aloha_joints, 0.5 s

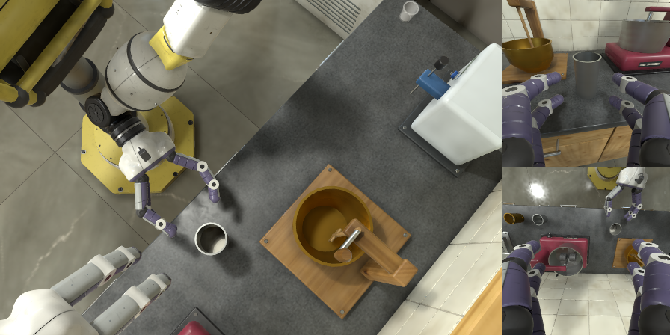R joints 152 32 -130 75 -43 105 128, 652 -400 1398, 0 0 -100, 13 99 0, 202, tips 29 -117 235, 29 116 235, -29 116 235, -29 -116 235. L joints 110 -13 -125 123 -157 95 48, 596 -174 944, 91 -31 -26, -33 -95 0, 112, tips 29 69 235, 29 -69 234, -29 -69 234, -29 69 234. Torso joints 592. Camera 783 -186 1995, -11 18 -98, 85 53 0
[1.927, -0.234, -2.185, 2.150, -2.745, 1.662, 0.836, 0.56, 0.029, 0.069, 0.235, 0.029, -0.069, 0.234, -0.029, -0.069, 0.234, -0.029, 0.069, 0.234, 2.650, 0.565, -2.266, 1.308, -0.758, 1.824, 2.230, 1.00, 0.029, -0.117, 0.235, 0.029, 0.116, 0.235, -0.029, 0.116, 0.235, -0.029, -0.116, 0.235, 0.592]

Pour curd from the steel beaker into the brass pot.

[1.901, -0.226, -2.233, 2.004, -2.790, 1.520, 0.809, 0.47, 0.029, 0.060, 0.235, 0.029, -0.060, 0.234, -0.029, -0.060, 0.234, -0.029, 0.060, 0.234, 2.650, 0.566, -2.266, 1.310, -0.758, 1.823, 2.231, 1.00, 0.029, -0.117, 0.235, 0.029, 0.116, 0.235, -0.029, 0.116, 0.235, -0.029, -0.116, 0.235, 0.592]
